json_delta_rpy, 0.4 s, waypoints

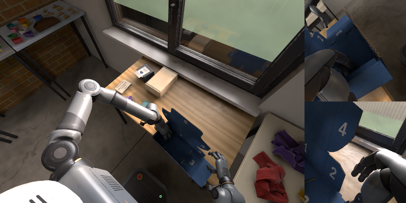R 497 -231 782, 18 44 -88, 90 29 33, 52, tips 17 12 123, 27 81 125, 6 81 124, -16 81 121. L 465 98 751, 0 8 -100, 8 99 8, 65, tips 17 -6 123, 27 -88 124, 6 -87 124, -16 -88 121. Base. Camera 234 -92 1672, 37 37 -85, 62 -78 -7

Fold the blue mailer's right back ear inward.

{"right": {"position": {"x": 3.1, "y": 5.1, "z": -15.7}, "rotation": {"roll": -13.4, "pitch": -1.6, "yaw": 17.3}, "thumb": {"thumb_x": 0.1, "thumb_y": -0.3, "thumb_z": 0.0}, "index": {"index_x": 0.6, "index_y": 0.4, "index_z": 0.4}, "middle": {"middle_x": 0.0, "middle_y": 0.1, "middle_z": 0.0}, "ring": {"ring_x": -0.2, "ring_y": 0.2, "ring_z": 0.0}}, "left": {"position": {"x": 0.3, "y": 2.1, "z": -15.0}, "rotation": {"roll": 0.2, "pitch": 0.0, "yaw": 0.1}, "grip": 0.69, "thumb": {"thumb_x": 0.2, "thumb_y": -0.5, "thumb_z": -0.3}, "index": {"index_x": 0.0, "index_y": 0.0, "index_z": 1.0}, "middle": {"middle_x": 0.0, "middle_y": -2.9, "middle_z": 0.9}, "ring": {"ring_x": 0.2, "ring_y": 0.3, "ring_z": -0.2}}}
